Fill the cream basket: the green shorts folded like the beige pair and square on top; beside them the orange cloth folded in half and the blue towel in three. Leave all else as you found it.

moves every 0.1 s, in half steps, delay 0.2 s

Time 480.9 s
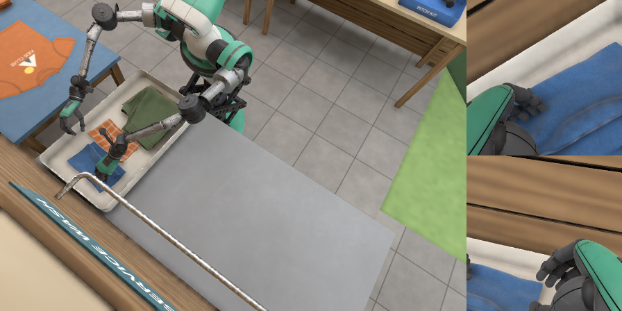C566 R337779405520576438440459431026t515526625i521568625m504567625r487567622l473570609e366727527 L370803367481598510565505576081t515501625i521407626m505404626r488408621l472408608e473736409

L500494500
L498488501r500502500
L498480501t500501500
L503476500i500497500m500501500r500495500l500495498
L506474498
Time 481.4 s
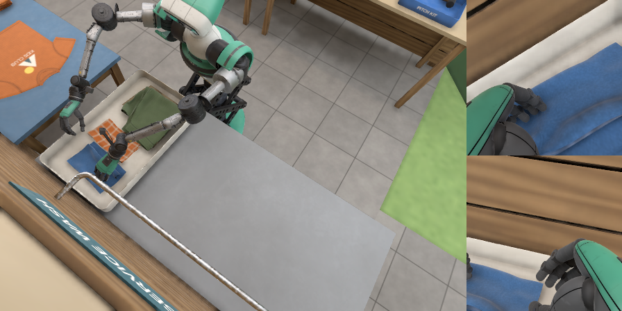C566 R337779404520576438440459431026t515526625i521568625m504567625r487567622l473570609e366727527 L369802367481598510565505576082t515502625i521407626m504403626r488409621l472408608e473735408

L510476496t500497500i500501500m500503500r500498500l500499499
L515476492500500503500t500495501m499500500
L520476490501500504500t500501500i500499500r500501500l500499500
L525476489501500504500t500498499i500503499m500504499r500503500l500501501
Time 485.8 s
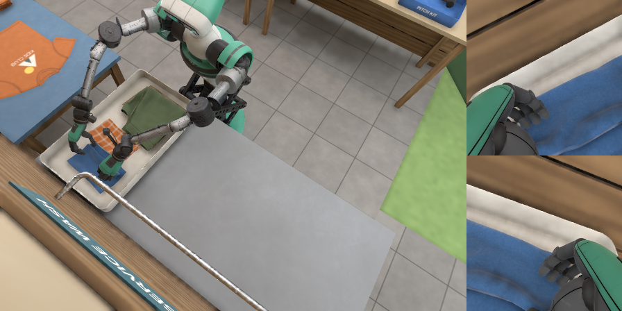C566 R345795388520594474432495427043t515518624i521576626m504576625r487576622l472578609e378726495 L375795364476596517565503576051t515486625i520421625m504420625r487419621l472418609e482730402

R505512493503496497500 L493510504503500500500t500499500i501501500m500501500r500501500l500501500
R505508496 L495508504503500500500t500497500i500502500r500501500
R502504499502498499500 L497504503t500499500i500501500
R502502499 L498502501
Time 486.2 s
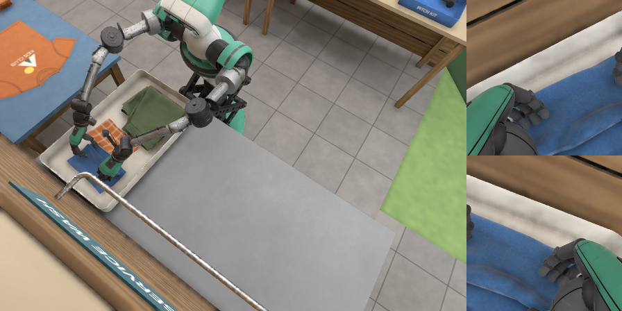C566 R346797387523595477435498424043t515518624i521576626m504576625r487576622l472578609e379730493 L374797365476595519565502576048t515485625i521422625m504421625r487421622l472419609e480733403

hold
hold
hold
R499500498 L500502500
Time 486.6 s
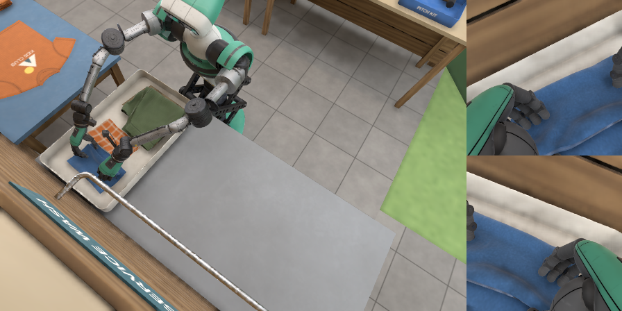C566 R347798387524595478435499424043t515518624i521576626m504576625r487576622l472579609e380731493 L374798365475595519565502576048t515484625i521422625m504421625r487421622l472419609e480733403

R499502498 L499504498
R499508496 L499508498502500499500
R498510494 L500510497
R498510494 L500512497
R496510495 L499510496
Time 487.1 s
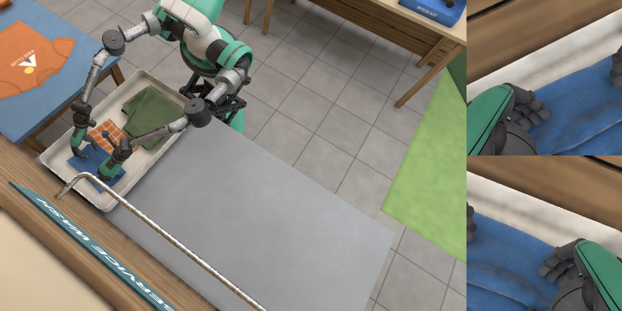C566 R346799386524595478435498424043t515518624i521576626m504576625r487576622l472579609e381733491 L374799365476595520565501576048t515484625i521422625m504421625r487421622l472419609e479735404

R497508497 L497508497
R497508497 L499508498
R499506498 L499506498
R500506500 L499504498
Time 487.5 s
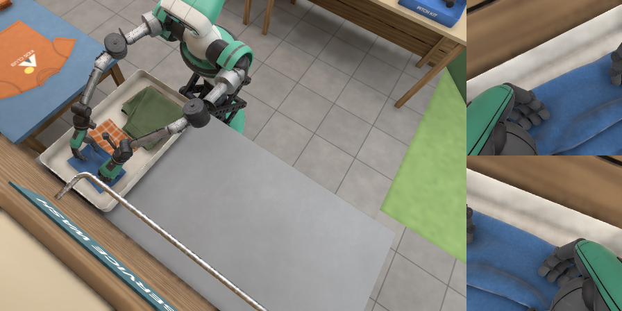C566 R345801385524595478435498424043t515518624i521576626m504576625r487576621l472579609e382736490 L373802364476595520565501576048t515484625i521422625m504421625r487421622l472419609e478737405

hold
hold
Rr500502501 L500502500
hold
R500504500498500501500 L500502500498500501500
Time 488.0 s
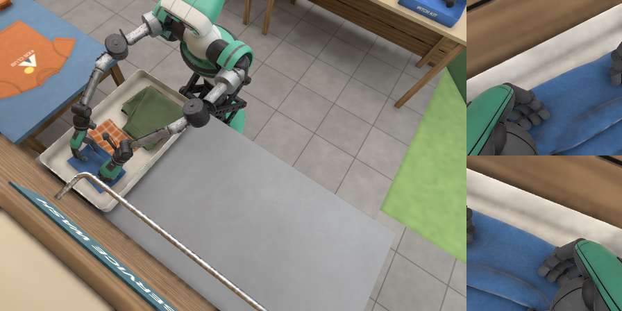C566 R345801385523595477435498424043t515518624i521576626m504576625r488575621l472579609e382736490 L373802364476595520565501576048t515484625i521422625m504421625r488421621l472419609e477737405

R500506500495500504500r500503501 L500504500497500503500
R501508502492500507500 L500506500495500504500
R503508503491500508500r499503501 L501506502494500505500
R503508503493498504500t500498500i500502500m500502500r499505501l500502500 L500506500495500504500t500502500i500498500m500498500r500497501l500498500
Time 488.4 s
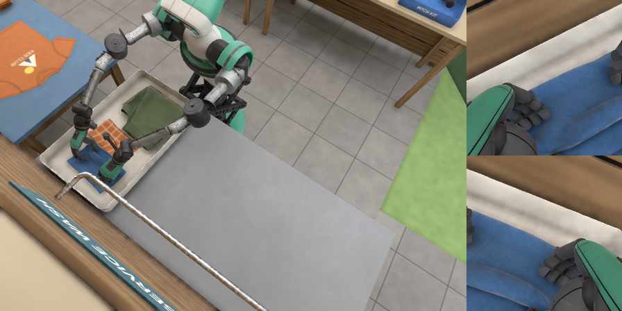C566 R345801385521595476435496424043t515518624i521576626m504576625r488575621l472579609e382735490 L373802364475595518565503576048t515484625i521422625m504421625r488422621l472419609e478737404

R500506500t500497500r499506500 L499506498
R497508497t500495500i500503500m500503500r499507500l500503500 L497506497t500504500i500497500m500497500r500494501l500497500
Rt500494500 L497506497
R499506496t500493500i500504500m500503500r500506500l500503500 L497506497t499506500i500496500m500497500r499492500l500497500
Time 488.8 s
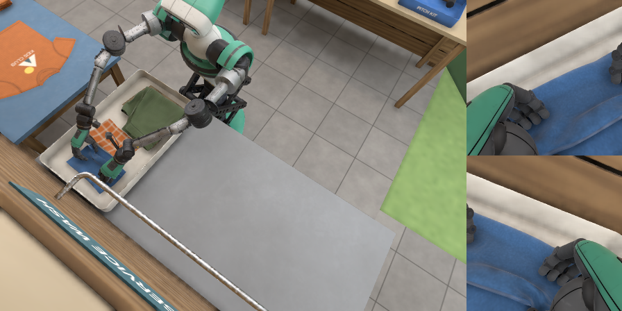C566 R345802385518594471435489424045t515517624i521577625m504578626r487579622l472580610e380734493 L373802364472595515565507576050t515485625i521421625m504420625r488421622l472418609e480736403

R499508496t500493500i500503500 L497506497i500497500r499493500
R497508497t500492500i500504500m500504500r500505500l500504500 L496506495t500507499i500496500m500497500r499492500l501498500
R499508496t500492500i500502500 Lt500507499i500498500r499493500l501498500
Rt499493500r500502500 L497506497m500498500l500498500
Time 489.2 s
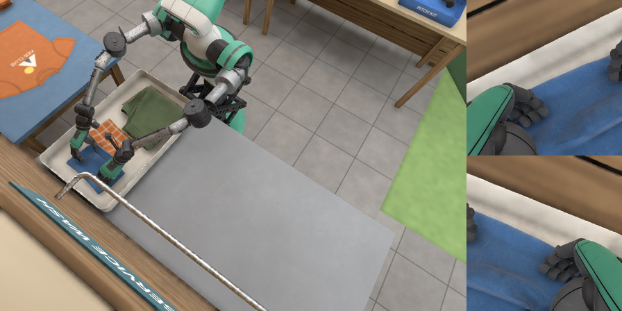C566 R344802384518594471435490424054t516513624i521582626m504581626r487585622l472584610e381735492 L372803363472595515565507576058t515489625i521416625m504417625r488415622l472414609e478737404

Rt499494500r500500499 Lt499504500
Rr500499500
R500508500r500499500 Lr499498500
Rt498496500r500498500 Lt499501500
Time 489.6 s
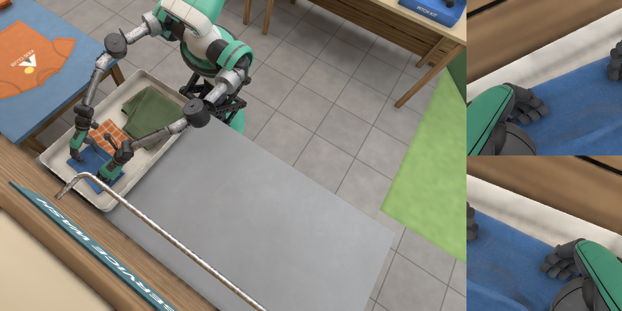C566 R344802384519594472435490424059t516509624i521583626m504584626r487587621l472586610e381736491 L372803363472595515565507576065t515494624i521415625m504415625r488412621l472412609e478738405

Rt498497500r500497500 Lt499500501r499499500
Rt497497500
Rt497498500 Lt499500500r499500501
Lt500501500i500501500l500501500
Rt497498500r500499500 Lt500496500i500503500m500501500r500507500l500506500
R502506499 Lt500490500i500506500m500503500r500509500l500506500
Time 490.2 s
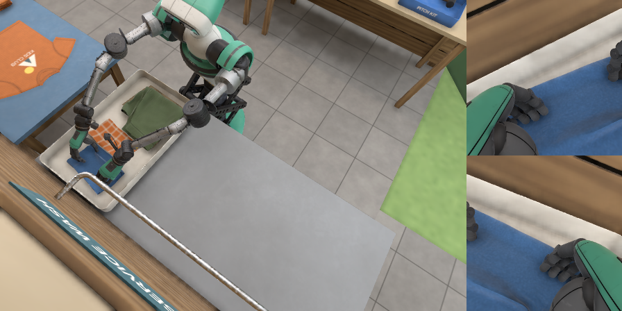C566 R344802384519594472435490424060t516509624i521583626m504584626r487584621l472586610e381736491 L372802363472595515565507576064t515494625i521415625m504414625r487412622l472412609e478738405

R500504500t496499500 L500504500t500489500l500504500
R500502500 L500502500t500493500i500504500m500504500r500507500l500503500
R499502498 Li500503500m500504500r500508500l500505500
R497502497t497500500 L499504498i500503500m500505500r500508500l500506500
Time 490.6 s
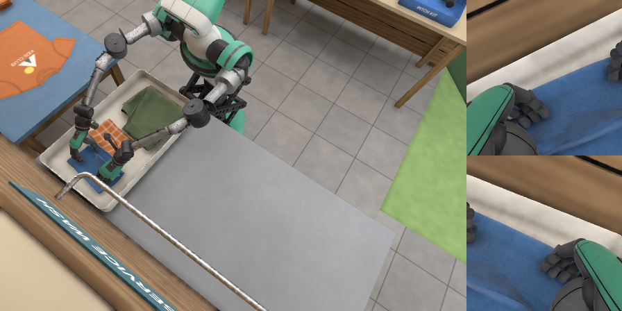C566 R344802384519594472435490424060t515508624i521583626m504584626r487584621l472586610e381736491 L372802362472595515565507576050t516484625i521421625m504418625r488419622l472419609e478738405

R496502493498498501500t498499500 L497504497500498500500i500503500r500506500l500505500
R494502490498496501500t500505500i500498500m500498500r500494500l500494500 L497504497500496500500m500503500r500505500l500504500
R492502488500496500500t502510500i500495500m500497500 L496504495502496499500i500502500m500502500r500504500l500503500
R491502489500496500500t502515499i500493499m500496499r500496500 L495504494502496499500m500502500r500504500
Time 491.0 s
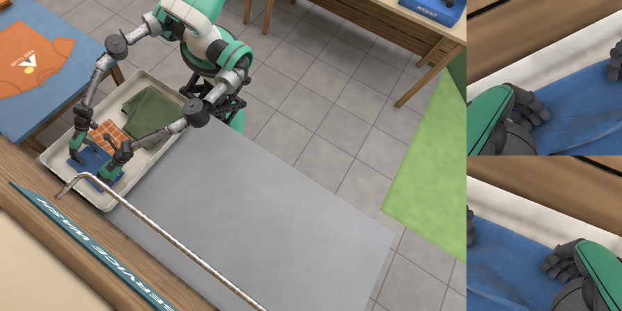C566 R343801382519594472436490424060t514508625i521583626m504583626r487582621l472584610e383738490 L371802362472595514564508576045t516484625i521424625m504423625r488426622l472426609e477738405

R494502490t501510499i500494499m500496499r500497500l500496500 L495504494t499499500l500502500
R493500492500498500500i500496500m500495500r500495500l500494500 L496504495500496500500i500501500m500501500r499502500
R496500493500498500500i500497500m500496500r500494500l500494500 Lm500501500l500502500
Rt500499500m500497500r500494500l500495500 L499504498t500499500i500501500m500502500
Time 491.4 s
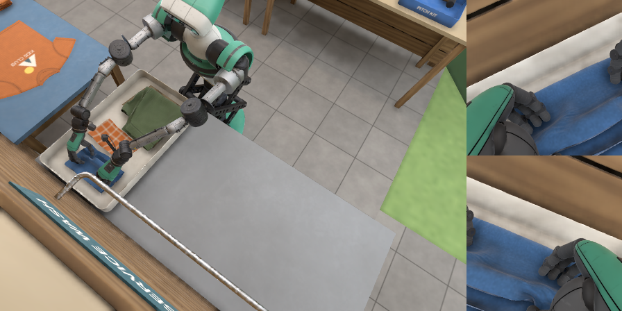C566 R342802381519594472438490422042t516521624i521576625m504579625r487577621l472578610e386741486 L370802361472595514563507578043t515483625i521426625m504425625r488431621l472428609e475739407

Rm500497500l500496500 Li500501500r500500501
Rr500497500 Lt500498500i500501500l500501500
R498502501 Li500501500r500500501
Rr500498500 Li500502500m500501500l500502500
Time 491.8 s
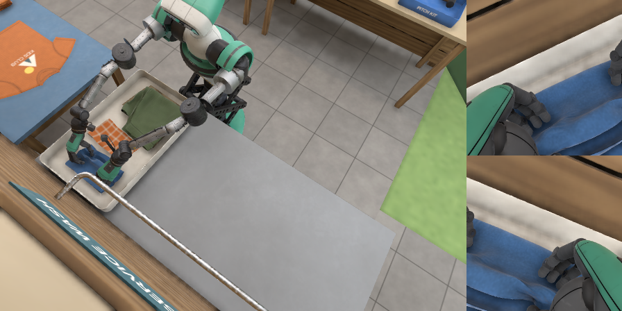C566 R342802380519594472438490422039t516520624i521573625m504574625r487571621l472572610e389743483 L370802360472595513562508578042t515483625i521427625m504426625r488433621l472429609e474739408

Rl501499500 Lt500498499r500501500
Rt499499500 L500504500503500500500m500501500
Lm500501500
hold
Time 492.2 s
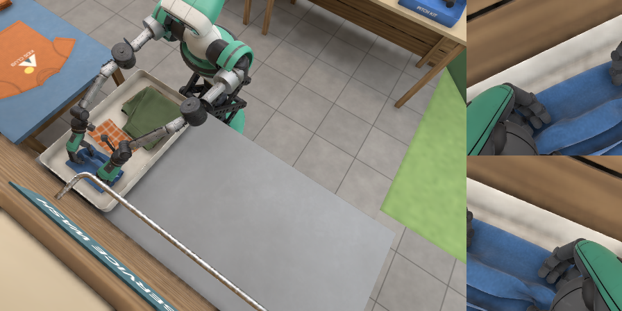C566 R341802380519594472438490422039t515520624i521573625m504573625r488569621l473570610e389743484 L370802360471595513562507578037t515480624i521429625m504427625r488433621l472431609e474739408

L501504502
hold
R500498500 L501500502
R500492500 L501494502
R500482500 L501484502
R501474502 L501474502
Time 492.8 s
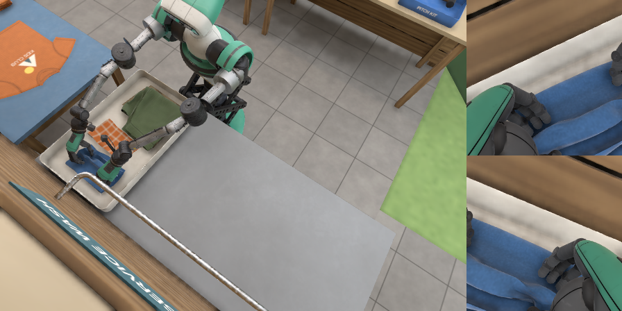C566 R341802380519594472438490422039t515519624i521573625m504573625r488569621l473570610e389743484 L370802360471595514562507578037t515480624i521429625m504428625r488433621l472431609e475739408

R501466504t500497501i500504501m500504501r500509500l500509500 L503466503t500502500i500496500m500497500r500491500l500491500
R499460511498500501500t500492501i500509501m500509501r500513500l500515500 L510460505498500501500t500507500i500490500m500491500r500485500l500485500e520460483
R499454520495500504500t500492500i500509500m500509500r500513500l500511500 L517454507494500502500t500511500i500487500m500487500r500484500l500483500
R497450530494500505500l500507499 L526448509493500504500r500489500l501490500
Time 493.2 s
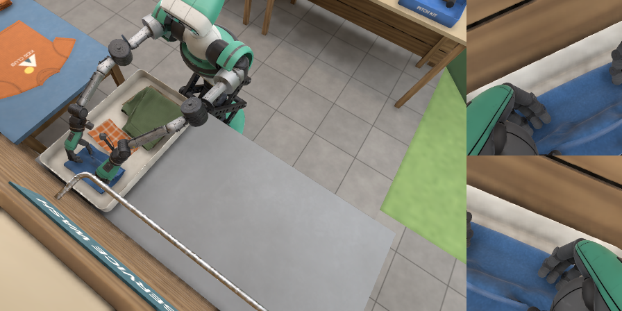C566 R341797380519594472438490422041t515518624i521574625m504574625r487571621l473573610e386739486 L370798361472595514562507578038t515480624i521428625m504427625r488431621l472429610e476736406

R498446537491500505500e458436555 L532444515494500505500
R499444538491500505500 L537442515492500507500i500498500
R499446541491500505500r500501500 L539444514491500505500l500499499
R499452538493498504500 L535450512491500505500l499498499
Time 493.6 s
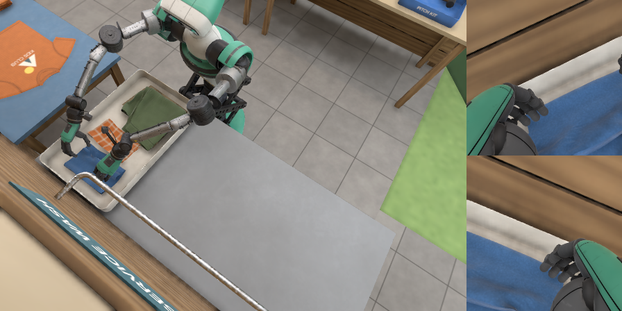C566 R341785386516593467439483423058t515511624i521583625m504583625r487583621l473586609e375724500 L376786362468594509561513578061t515491624i521415625m504415625r488415621l473412610e488721399

R498462531495498504500 L528460510494500505500l500499500
R500474521495500504500e488486532 L521472508495502504500
R501486513e492496521 L512484505t500500501
R500494506 Ll500500499
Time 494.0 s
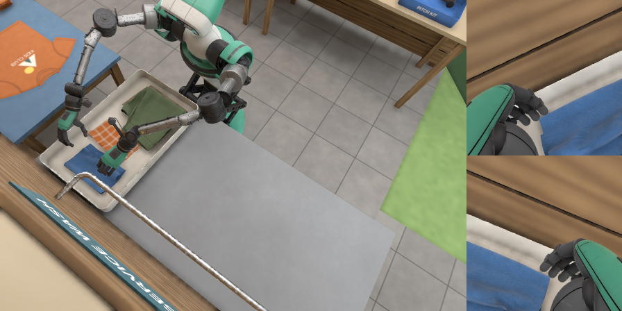C566 R340776393513592463440477423058t515510624i521583625m504583625r487584621l473586609e372717508 L382777364465593504560519577062t515492624i521414625m504415625r488414621l472411609e495715397

Ll499499499
Ll499498499
Ll499497499
Rt500501500i500499500m500499500r500499500l500498500 L500502500i500501500r500501500l500500499
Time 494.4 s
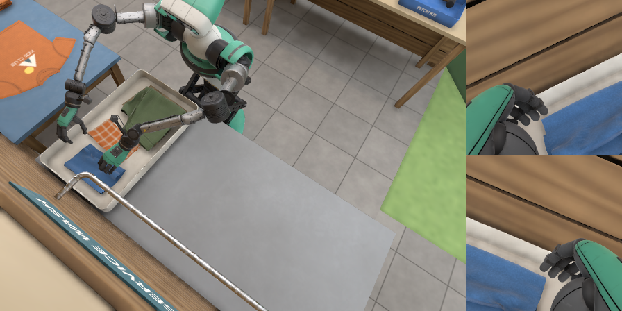C566 R340775394512592462440476424058t515510624i521583625m504583625r487584621l473586609e371717511 L384775365464593503561521577062t515492625i521414625m504415625r488414621l473413610e498713397

R502504499 L500504500500498497500t500493500i500504500m500502500l500500499
R502510496504500499500t500503500r500497500l500498500 L498510501t500497500i500503500m500503500r500503500l500500499
R503516495507498499500t501508500i500496500m500498500 L496516501502498496500t500491499i500505500m500504500l499499499
R502520493508498501500t500501500i500499500m500499500r500497500l500498500 L496524501502498493500t500500499i500502500m500502500l499495498e481504506
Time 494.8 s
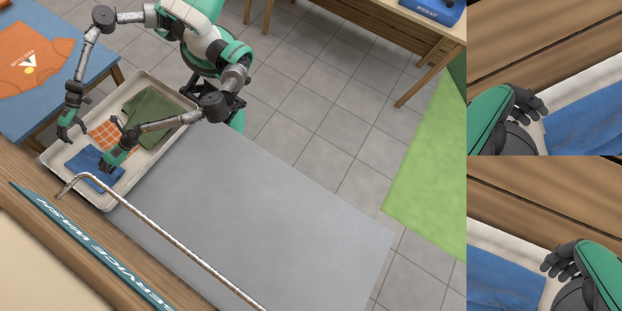C566 R341776394512592463440477424056t515512624i521583625m504583625r487583621l473584609e371718510 L383776365465594503560520577056t515488625i521417625m504416625r488416621l474417611e497714397

R503528492510500502500t500508500i500495500m500497500 L494526500502498490500t500496500i500503500m500502500r500502500l499499498e474502510
R503530492511500501500t500500501i500498500r500498500l500498500 L493528501502498490500t500491499i500506499m500504499r500504500l499501498e477512507
R504530489511498501500t500503500i500498500r500498500l500498500 L491532502502496490500t500499500i500501500m500501500l499498499e473516508
R504534489513498499500t501509499i500494500m500496500r500497500l500497500 L494536502502496490500t500494499i500504500m500503500r500503500l500502499
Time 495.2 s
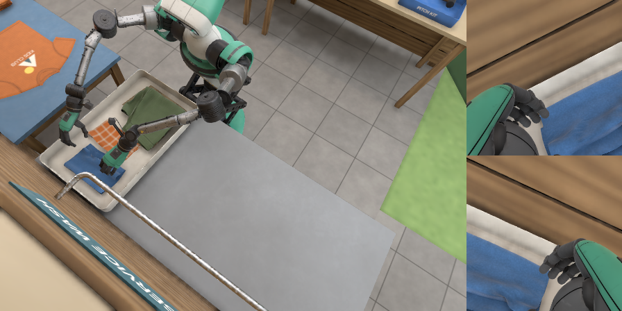C566 R341780393512594468440481422047t515518624i521579625m504580625r487580622l473582609e372720507 L383781365470595504560515578049t515484624i521421625m504419625r488418621l473417610e493715398

R505536488514500501500t500501500i500499500m500499500 L493534501504498489500t500504501i500500501l500503500
R505534490514500501500t500506499i500496499m500497499r500497500l500497500 L493534501504498489500t500502500m500501500r500503500
R505530490511498501500t499496500i500500501m500498500 L493532501502496490500t500497500i500502500m500501500l500503500
R503528492510498502500t500498500i500501500m500500501r500497500l500497500 L494528502502496493500t500498500m500502500l500501500
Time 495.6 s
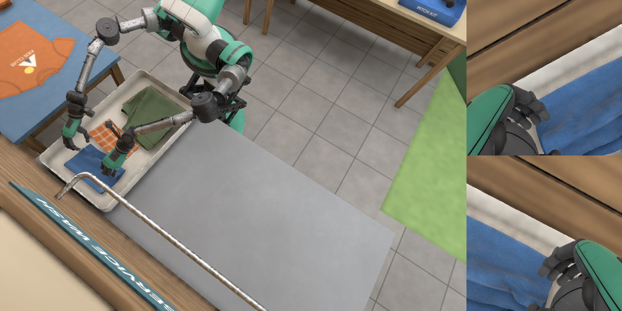C566 R342788391512597478441489420040t515522624i521575625m504577625r487577622l473579609e375724500 L381788365477597506560509580043t515481624i521424626m504422625r488422621l473420609e488718400

R502526493508500501500t500503500i500499500m500499500 L496524501502498493500t500497500i500503499m500501500r500502500l500503500
R502518493507500499500t500501501i500497500m500498500r500498500l500498500 L497520503502498493500t500489498i500507499m500504500r500504500l500504500
R502512496506500500500t500503500i500498500 L497512500t500499500i500502500m500504500
R502506499t501512497i500493499m500495499r500499500l500499500 L498506501t500495499i500503500m500502500
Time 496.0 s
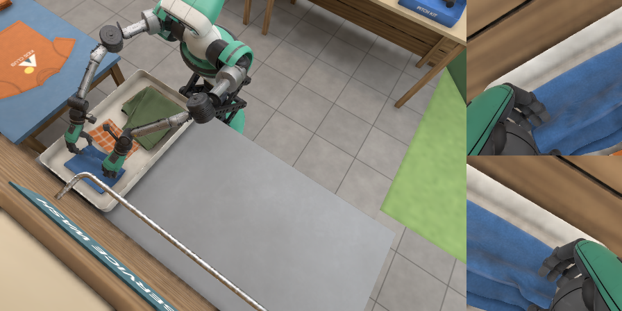C566 R342794389513598485442495419037t515523624i521574625m504576625r488574622l473576609e378729495 L380794366483598507558504581038t515478624i521427625m504424625r488425622l472423609e483723402

Rt500501500i500499500m500499500 L500502500500500500500t500505501i500498500m500502500
Rt500495501m500499500 Li500498500
hold
hold
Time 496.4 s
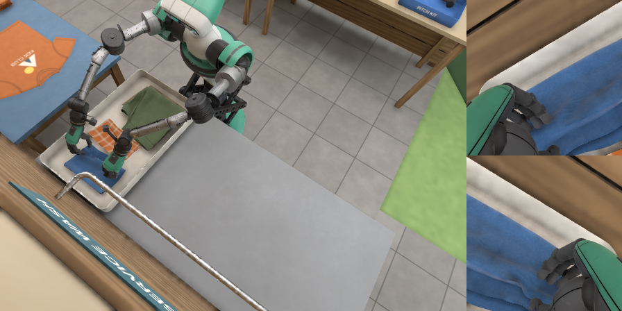C566 R342795389512598487442496419031t515525624i521571625m504573625r488573622l473575609e380731493 L380796365484598507558503581033t515476624i521429625m504428625r488428621l473425609e482724402

R500502500 L500502500
R500508500 L500508500
R502516499 L501514502
R502520499 L501520502
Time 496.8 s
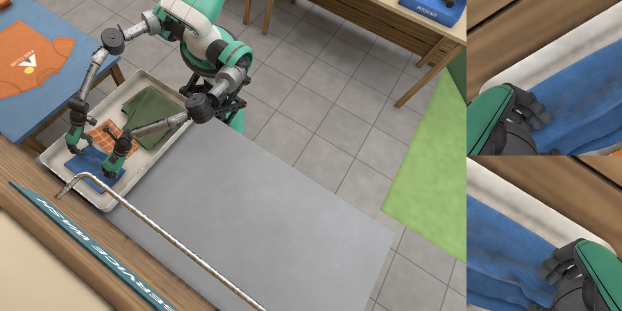C566 R342796389512598487442496419035t515522625i521571625m504572625r488573622l473575609e380731493 L380796365484598507558503582035t515478624i521428625m504428625r488428621l473425609e482724402

R500520500 L500522500
R500520500 L500522500
R500516500 L500516500
R500512500t500502500i500498500m500498500r500498500l500498500 L502510499t500498500i500501500m500502500r500502500l500502500
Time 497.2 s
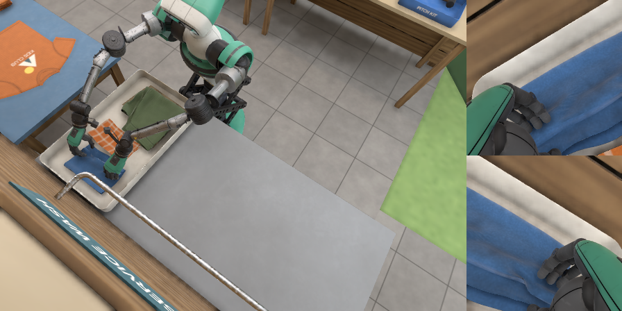C566 R342800389512598487442496419035t515522625i521571625m504572625r488573622l473575609e380733492 L380800366484598507558503581035t515478624i521428625m504428625r488428621l473425609e481727403

R500506500t500505499m500499500r500494500l500494500 L500504497t500497500m499500500r500505500l500505500
R499502498t500503500m500498500r500498500l500498500 L497502497t501487497i500506499m500503499l500505500
R497500497t500505499i500498500r500495500l500496500 L497500497t502475492i500513497m500506498r500503500l500504500
R497500497t501517496i500491498m500496499l500497500 L497500497t504466486i500518495m501510497r500502500
